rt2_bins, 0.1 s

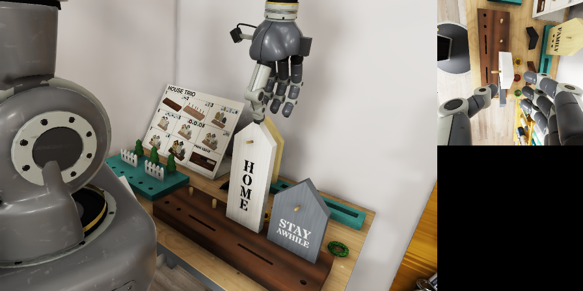R 490 65 353, 14 10 -99, 96 23 16, 44, tips 0 -35 176, 30 32 178, 0 32 179, -30 32 178. Base. Camera 41 -315 492, 60 71 -38, 78 -62 8

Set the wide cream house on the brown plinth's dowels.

0 135 134 132 128 128 128 181 128 128 128 128 128 128 128 128 128 128 128 128 128 128 128
